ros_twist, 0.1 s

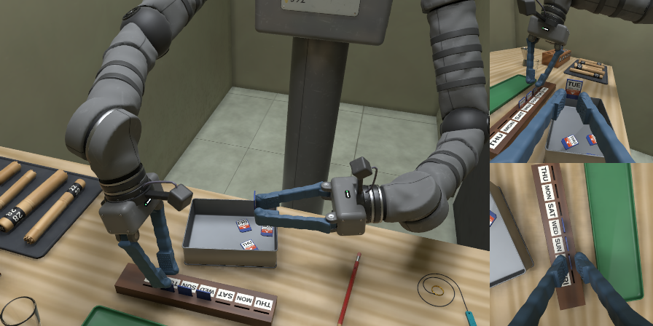R 731 -117 66, 9 27 -96, 99 2 10, 12. L 595 9 120, 25 -96 -12, -97 -25 0, 18. Camera 1090 134 613, -75 -24 -61, -30 95 0

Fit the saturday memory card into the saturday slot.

right_twist: {linear: {x: 0.000, y: 0.006, z: -0.056}, angular: {x: -0.03, y: 0.09, z: -0.02}}
right_gripper: {position: 0.012}
left_twist: {linear: {x: 0.000, y: 0.000, z: 0.000}, angular: {x: 0.00, y: 0.00, z: 0.00}}
left_gripper: {position: 0.015}
